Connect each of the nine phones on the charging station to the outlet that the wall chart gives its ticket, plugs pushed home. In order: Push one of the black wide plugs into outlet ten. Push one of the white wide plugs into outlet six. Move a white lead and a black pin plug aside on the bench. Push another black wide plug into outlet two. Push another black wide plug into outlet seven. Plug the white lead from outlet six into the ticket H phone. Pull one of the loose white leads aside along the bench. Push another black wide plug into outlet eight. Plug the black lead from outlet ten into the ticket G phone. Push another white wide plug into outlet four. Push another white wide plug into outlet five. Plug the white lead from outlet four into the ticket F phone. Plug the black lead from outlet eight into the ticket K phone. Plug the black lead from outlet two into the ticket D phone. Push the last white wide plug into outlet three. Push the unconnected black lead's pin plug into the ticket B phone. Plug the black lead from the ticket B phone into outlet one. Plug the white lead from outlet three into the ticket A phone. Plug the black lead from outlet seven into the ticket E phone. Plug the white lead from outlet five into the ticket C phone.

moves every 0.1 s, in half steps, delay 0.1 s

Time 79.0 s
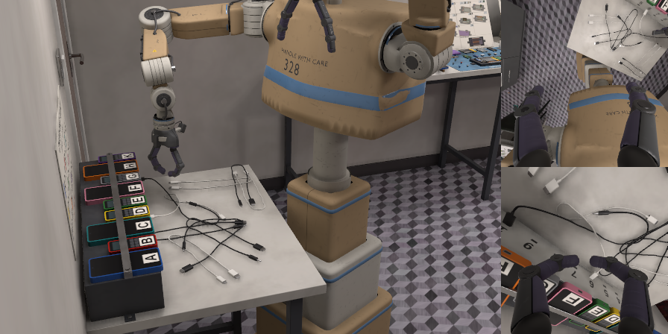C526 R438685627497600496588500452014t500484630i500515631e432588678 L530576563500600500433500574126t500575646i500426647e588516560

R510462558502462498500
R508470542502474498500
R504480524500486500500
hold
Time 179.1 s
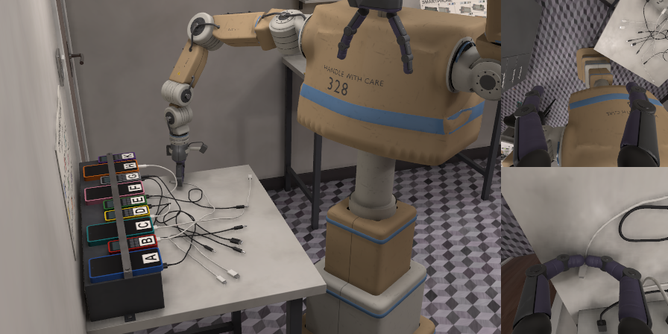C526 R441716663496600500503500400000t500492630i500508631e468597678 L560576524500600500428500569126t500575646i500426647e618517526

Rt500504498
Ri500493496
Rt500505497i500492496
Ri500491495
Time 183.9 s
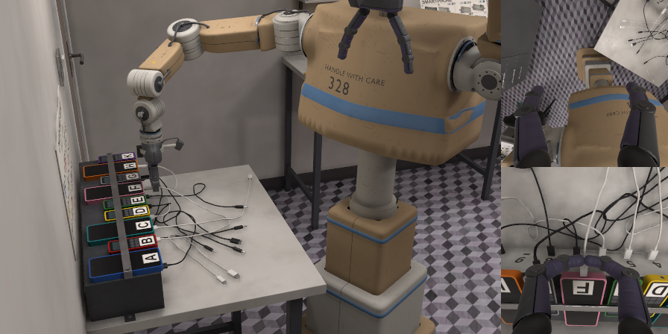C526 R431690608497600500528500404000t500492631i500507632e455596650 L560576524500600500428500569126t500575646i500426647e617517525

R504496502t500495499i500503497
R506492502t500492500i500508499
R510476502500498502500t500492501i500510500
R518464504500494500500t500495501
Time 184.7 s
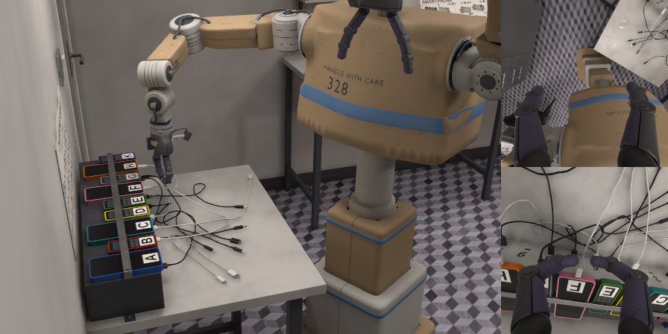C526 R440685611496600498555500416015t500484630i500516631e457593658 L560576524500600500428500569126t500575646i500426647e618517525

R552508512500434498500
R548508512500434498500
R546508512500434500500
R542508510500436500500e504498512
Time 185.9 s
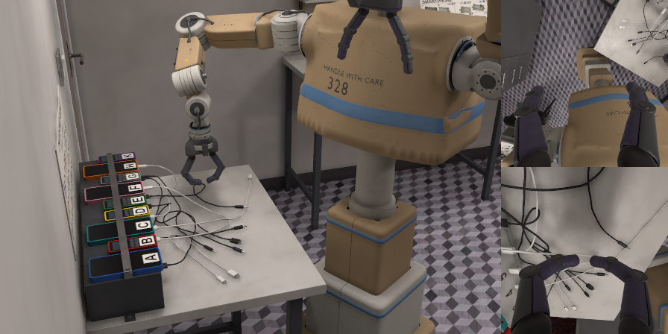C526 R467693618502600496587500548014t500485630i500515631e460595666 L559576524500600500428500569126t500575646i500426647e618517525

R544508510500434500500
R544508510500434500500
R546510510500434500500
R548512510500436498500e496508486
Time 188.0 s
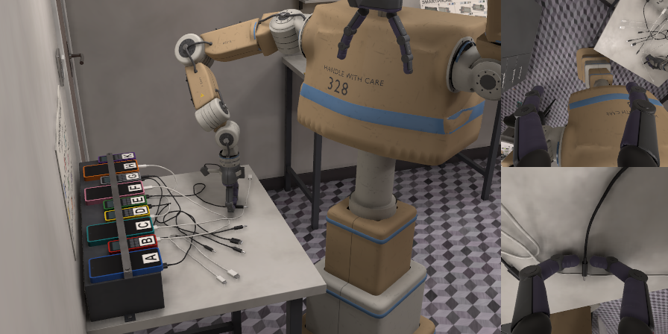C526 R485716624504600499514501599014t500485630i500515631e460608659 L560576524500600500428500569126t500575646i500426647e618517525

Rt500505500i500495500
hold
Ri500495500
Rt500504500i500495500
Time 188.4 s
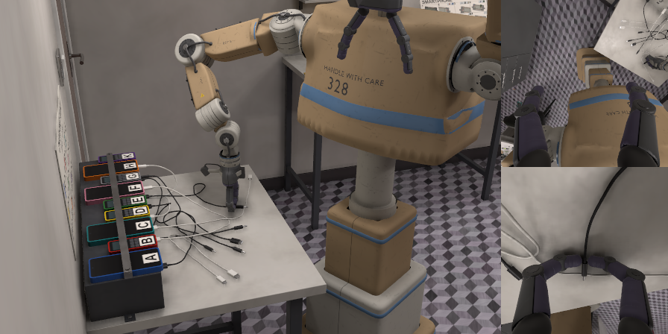C526 R485716624504600499514501599005t500489630i500511631e460608659 L559576524500600500428500569126t500575646i500426647e618517525

Ri500495500
Rt500504500i500495500
Rt500500499i500499499
Rt500503497i500494496
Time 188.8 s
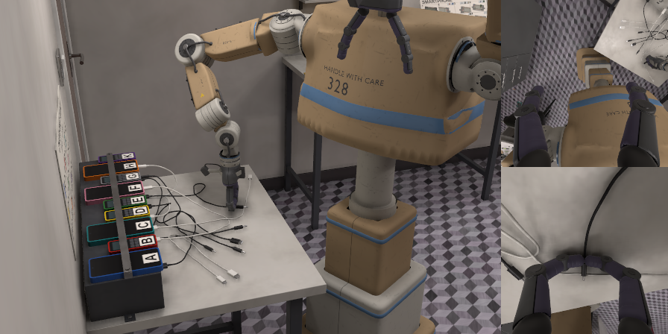C526 R485716624504600499514501599000t500492631i500508631e460608659 L560576524500600500428500569126t500575646i500426647e618517525

Rt500504497
Ri500494497
Ri500493497
Rt500504498
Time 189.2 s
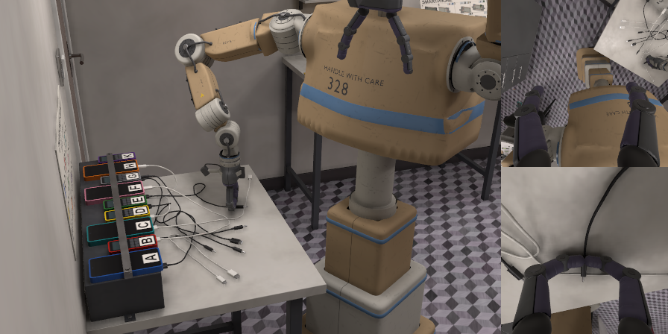C526 R485716624504600499514501599000t500492630i500507631e460608659 L559576524500600500428500569126t500575646i500426647e618517525

Rt500505497i500492495
R502496500i500491495
R496488500t500506496
R488476502500502500500i500490494
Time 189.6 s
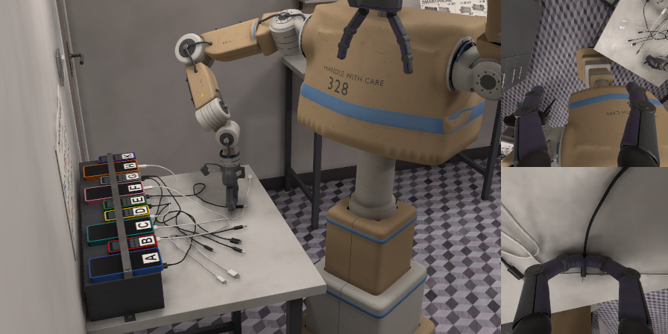C526 R485715623504600499514501599000t500492630i500507631e460607660 L559576524500600500428500569126t500575646i500426647e618517525

R484464508500512500500
R482458514500526502500t500507496i500488493
R482456532502540500500
R484456548502552500500t500508495i500487492
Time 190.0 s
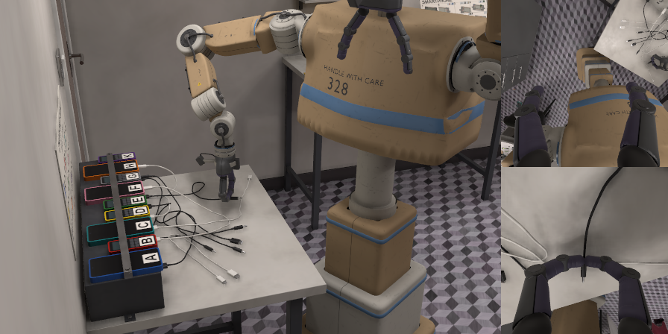C526 R480707627503600498532500595000t500492630i500507631e462601667 L559576524500600500428500569126t500575646i500426647e618517525

R484462554500558500500t500509494i500486491
R484472554500558500500t500510494i500485490
R480478552500558500500t500509494i500486491
R476480550502560500500t500508495i500487492
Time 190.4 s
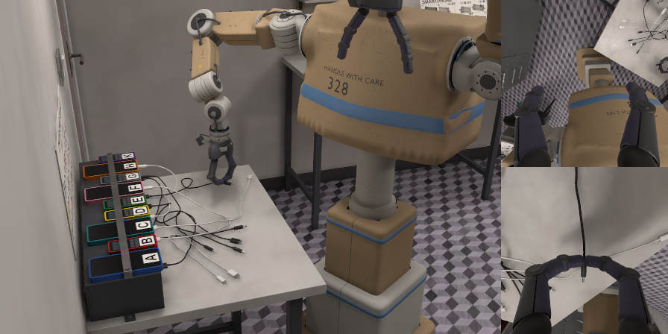C526 R476701639502600497569501572000t500492630i500507631e470594682 L560576524500600500428500569126t500575646i500426647e618517525

R472484544502558500500
R468486540500558500500t500509494i500486491
R466486538500560500500t500508495i500487492
R464488536500560500500
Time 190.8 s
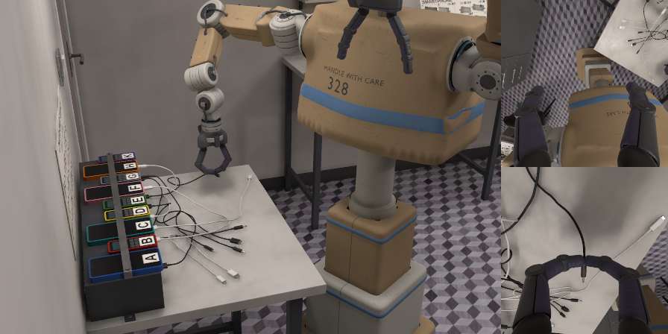C526 R468698648501600496594500535000t500492630i500507631e476589688 L559576524500600500428500569126t500575646i500426647e618517525

R462488532502558500500t500509494i500486491e520496516
R460488528502558500500t500508495i500487492
R458488524500558502500t500510494i500485490
R456488524500560502500t500511492i500482487
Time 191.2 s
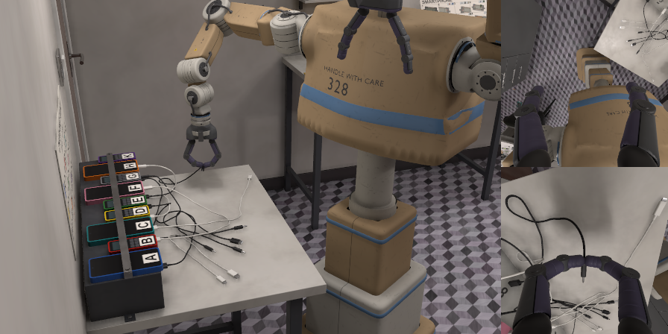C526 R459696654500600497600500491000t500492630i500507631e479589691 L559576524500600500428500569126t500575646i500426647e618517526

R456490522500560500500t500513491i500480485
R454490522502560500500t500515489i500478483
R452488518502558500500t500516488i500476481
R450488516500558502500
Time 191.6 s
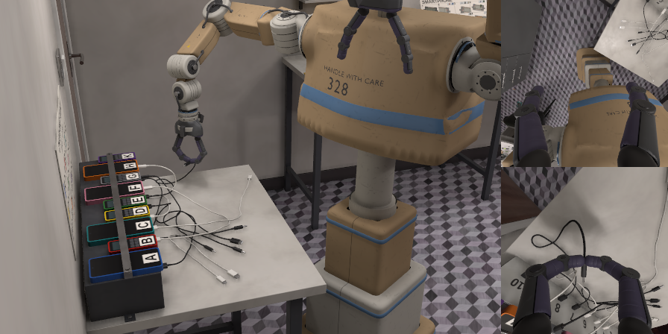C526 R448694659499600497586500448000t500493630i500507631e478589690 L559576524500600500428500569126t500575646i500426647e618517526

R448490516500558502500i500475480
R444488516500558500500t500517487
R442488514500558500500
R438488510502554502500
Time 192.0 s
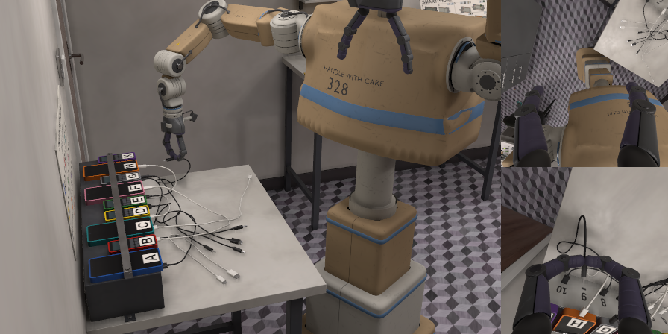C526 R435693662498600498555499416000t500493630i500507631e474590686 L559576524500600500428500569126t500575646i500426647e618517526

R444490508502546502500t500515489i500476482
R452490502500536500500t500517487i500474479
R464492500500524500500t500514490i500478484
R476494498502512502500t500510493i500483489
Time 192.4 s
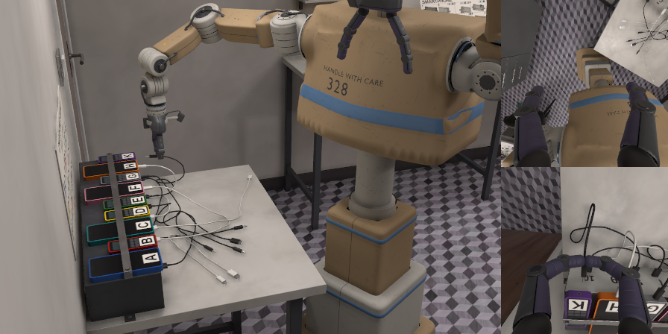C526 R424691662498600499530499404000t500493630i500507631e469592680 L559576524500600500428500569126t500575646i500426647e618517526

R488496498t500508494i500486491
hold
hold
hold
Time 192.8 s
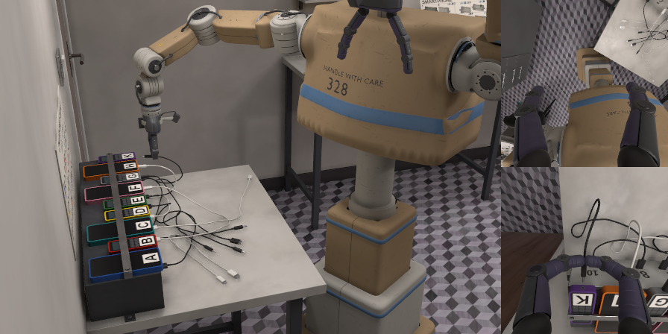C526 R422691662497600499528500404000t500492631i500507631e468592679 L560576524500600500428500569126t500575646i500426647e618517526

hold
R502496498
R498496498
R494496496
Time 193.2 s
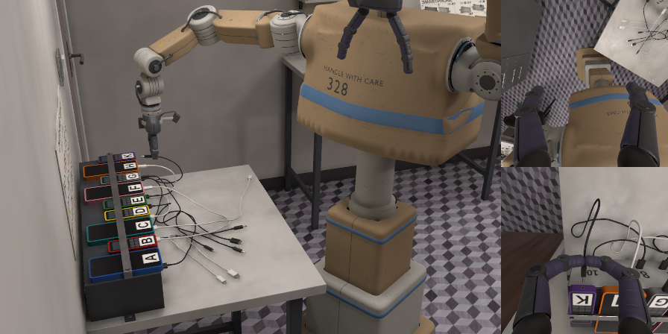C526 R422691662497600499528500404000t500492631i500507631e467593678 L560576524500600500428500569126t500575646i500426647e618517526

R492498496
R492498498
R494496498
R496496498
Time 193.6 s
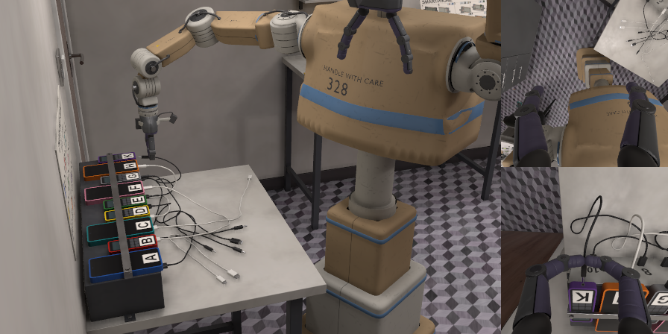C526 R420692661497600499528500404000t500492631i500507631e466593676 L559576524500600500428500569126t500575646i500426647e618517526

R496496496
R494494496
R494492498
R494490498
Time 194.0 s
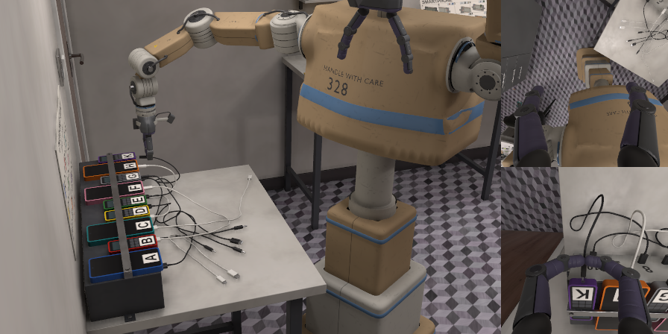C526 R418691661497600500528500404000t500492631i500507631e465594675 L560576524500600500428500569126t500575646i500426647e618517526

R492490496t500510493i500484489
R488490496t500512492i500481487e490496486
R486490494t500513490i500479485
R488492494t500515489i500477482
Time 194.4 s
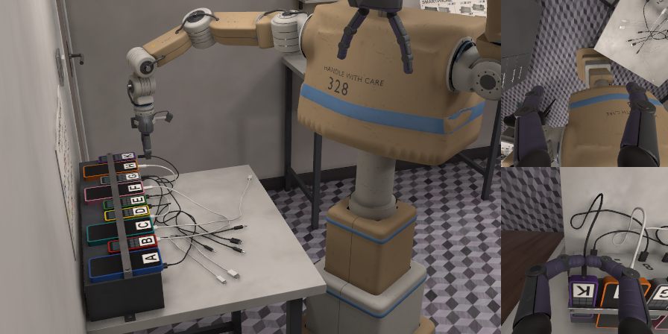C526 R417690661498600500528500404000t500493631i500507632e464593673 L560576524500600500428500569126t500575646i500426647e618517525

R486492492498500502500t500516487i500475479
R484494492t500517486i500474478
R482494492
Rt500517487
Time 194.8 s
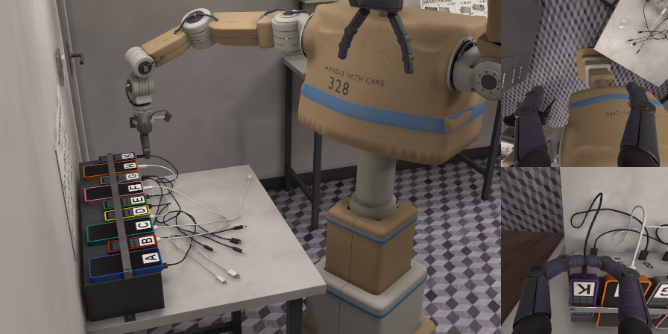C526 R416690661498600499528500404000t500493631i500507632e463594671 L560576524500600500428500569126t500575646i500426647e617517525

R486494492
hold
hold
R496496496i500474479
R502496500t500511491i500481485
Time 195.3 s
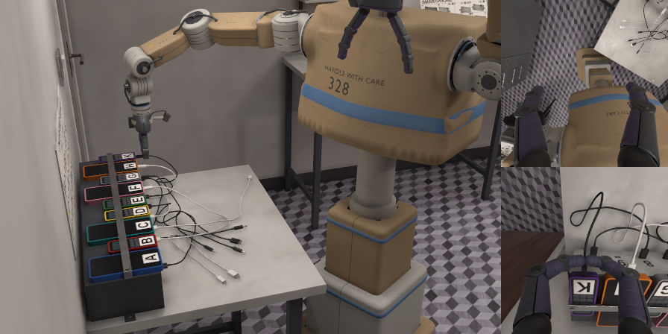C526 R416690661498600499528500404000t500493631i500507632e463594671 L560576524500600500428500569126t500575646i500426647e617517526

R504496500t500500497i500495494
R504494500t500493499i500506498
R508478502t500492500i500508499
R518462500500498500500t500491501i500510501
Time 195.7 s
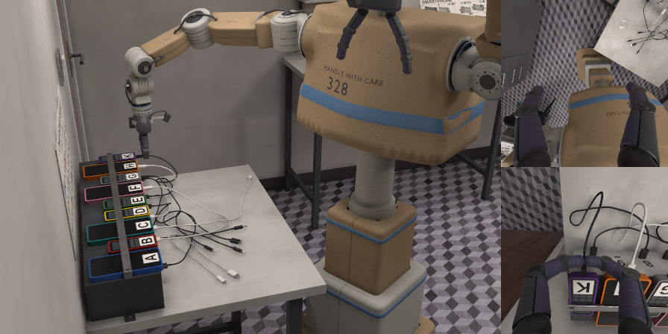C526 R416690660497600499528500404003t500489629i500509629e464593674 L559576523500600500428500569126t500575646i500426647e618517525

R534462480500486500500t500496500i500505501
R548472456500472500500t500499500
R562482434500458500500t500501500
R571488419500446500500
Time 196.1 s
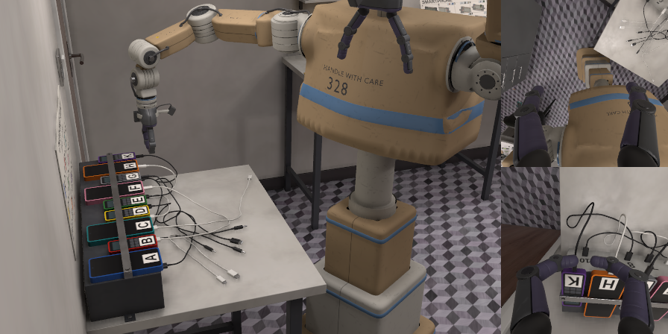C526 R423683654497600499542500409015t500484630i500516630e468590679 L560576524500600500428500569126t500575646i500426647e618517525

R573492417498440500500
R569494421498438500500
R565494424498438498500
R563492424498438498500
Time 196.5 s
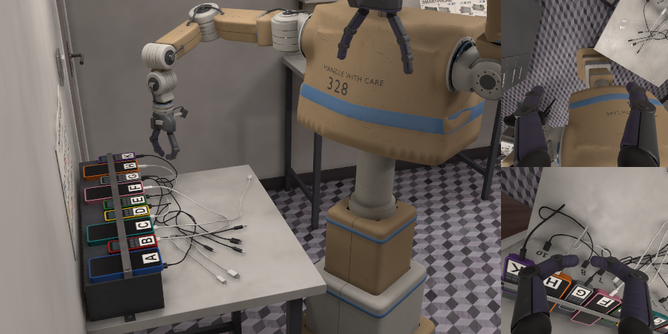C526 R438682637497600497577501436015t500484630i500516630e467591678 L560576524500600500428500569126t500575646i500426647e618517525

R563492424500438498500
R565492422500438500500e470498458
R567488418498438498500
R567486418498440498500
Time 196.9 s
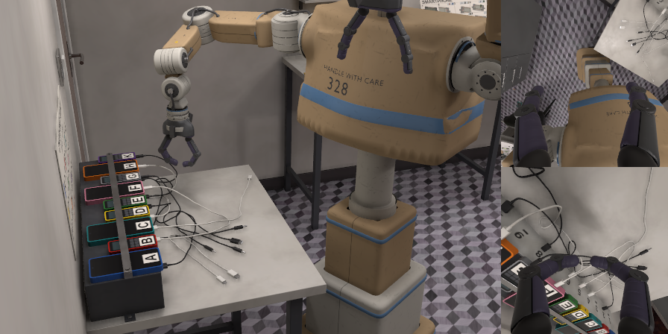C526 R451681620498600496598501478015t500484630i500516630e461591669 L559576524500600500428500569126t500575646i500426647e618517525

R565486424500448498500
R556486432498458500500
R544488448498470500500
R532492464500482498500e488494462
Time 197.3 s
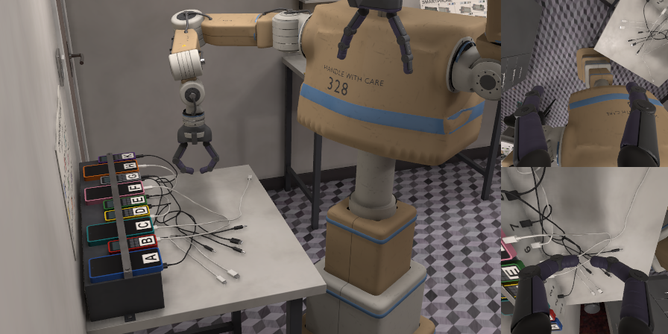C526 R464678605500600495599500514015t500484630i500516630e456591655 L559576523500600500428500569126t500575646i500426647e618517525

R518494480e492490474
R508496494500498500500
hold
R502496502
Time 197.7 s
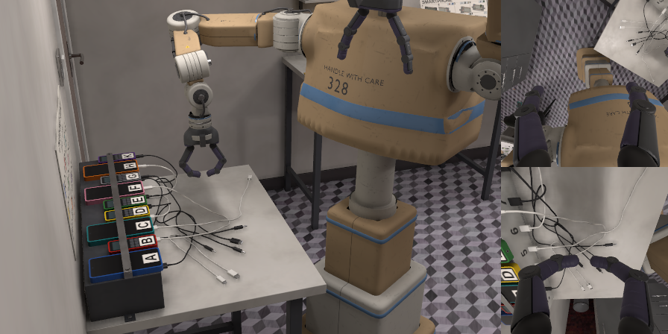C526 R467678601501600496598500520015t500484630i500516630e455590652 L559576524500600500428500569126t500575646i500426647e618517525

B500500501
B498498507
B496493518
B493488531
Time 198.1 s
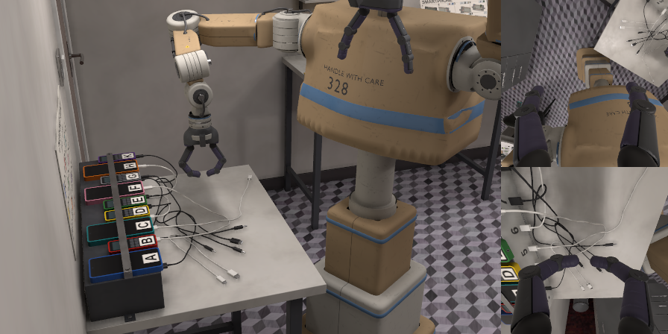C526 R466678600501600496598500521015t500484630i500516630e453590650 L561576524500600500426500568126t500575646i500426647e619517528

B491484544
B488480556
B487477564
B486474570
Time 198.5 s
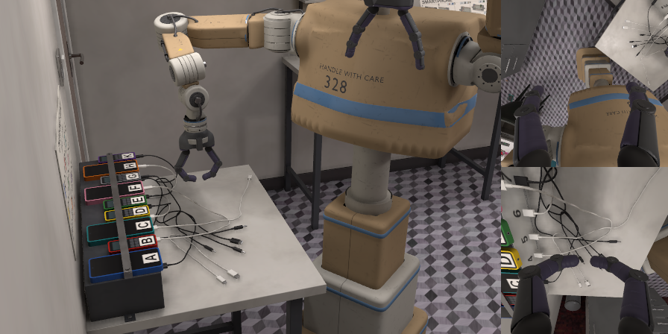C526 R463678592502600496594500535015t500484630i500516630e443590639 L568576530500600500418500557126t500575646i500426647e626517544

B484472574
B484472574
B485472575
B486474570
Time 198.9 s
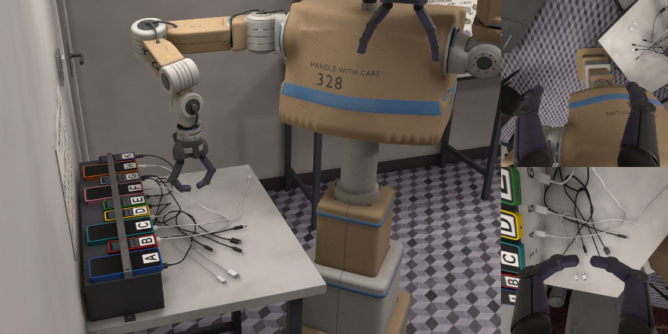C526 R461678579503600496584500555015t500484630i500516630e431590620 L576576542500600500407500537126t500575646i500426647e630517567

B486476565
B488479555
B491483544
B493488534
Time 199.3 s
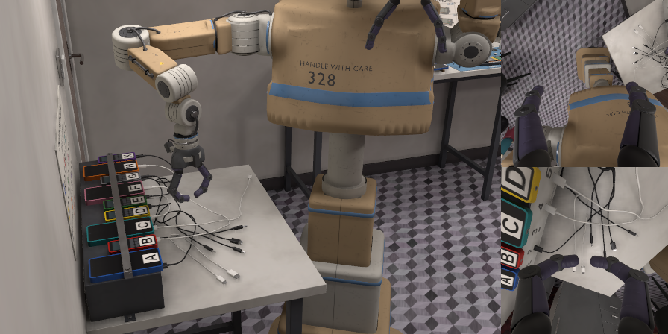C526 R462678568503600497572500569015t500484630i500516630e425590603 L582576552500600500402500520126t500575646i500426647e630517586

B495493521
hold
hold
hold
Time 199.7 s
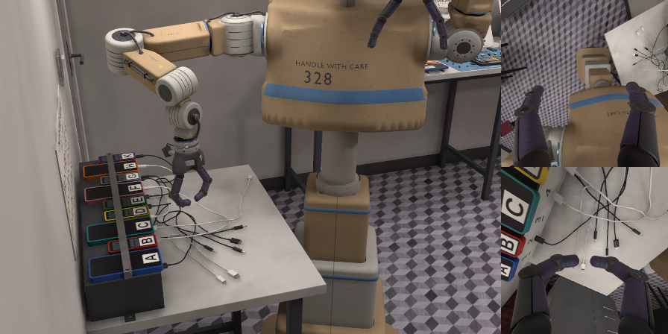C526 R462678565503600497569500573015t500484630i500516630e424590599 L583576555500600500401500514126t500575646i500426647e630517590

hold
hold
hold
hold
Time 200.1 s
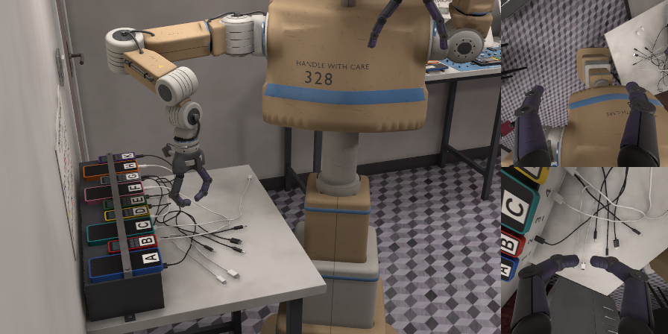C526 R462678565504600497569500573015t500484630i500516630e424590600 L583576555500600500401500514126t500575646i500426647e630517590

hold
R508514506
R512536512
R518558516
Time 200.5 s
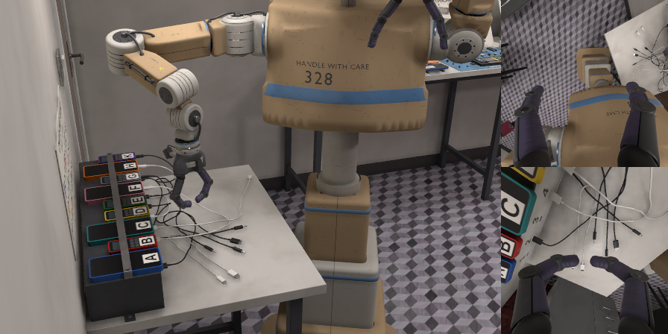C526 R463682566503600497569500573015t500484630i500516630e424592599 L583576555500600500401500514126t500575646i500426647e630517590

R522570520500500502500
R524568522500498502500
R524560522
R516546514
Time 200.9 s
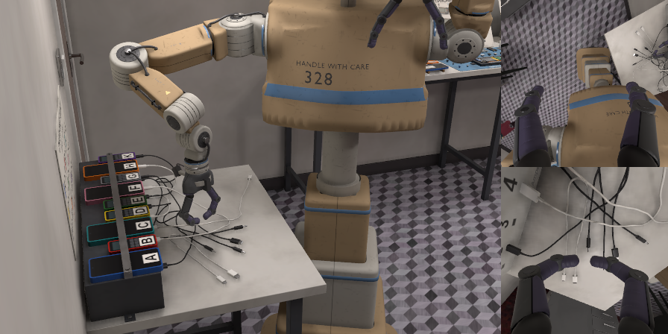C526 R468697570503600498568500573015t500484630i500516630e427600596 L583576555500600500401500514126t500575646i500426647e630517590

R508532508
R504514504
hold
hold
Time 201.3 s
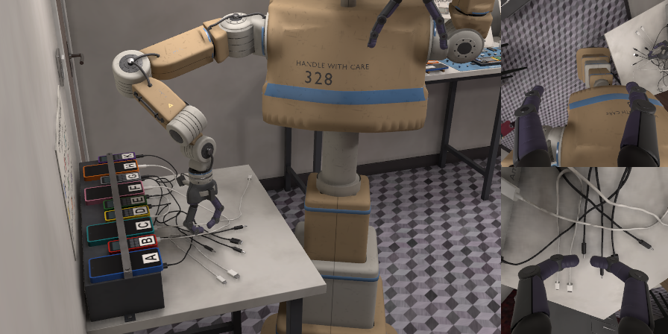C526 R469702571503600498568500573015t500484630i500516630e428603596 L583576555500600500401500514126t500575646i500426647e630517590

R498522504498498504500
R494546506494496506500
R494550508494496504500
R496546506496498504500e508524498
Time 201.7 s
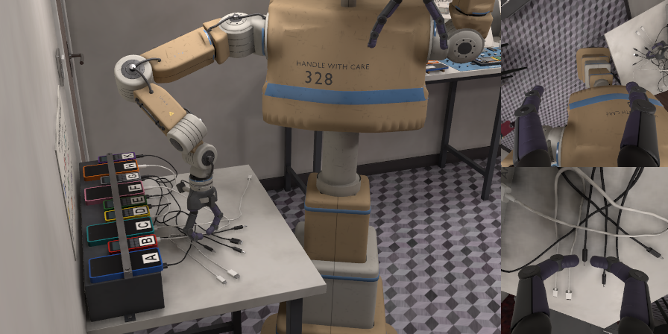C526 R467710571500600495566504575015t500484630i500516630e429608596 L583576555500600500401500514126t500575646i500426647e630517590

R500534504e508516494
R502520502e506510496
R504508500498498500500
hold
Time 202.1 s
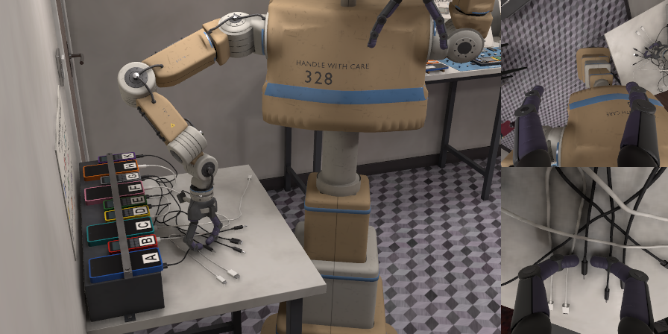C526 R467716572499600494566505575015t500484630i500516630e430610595 L583576555500600500401500514126t500575646i500426647e630517590

hold
Rt500505500i500495500
hold
Ri500495500
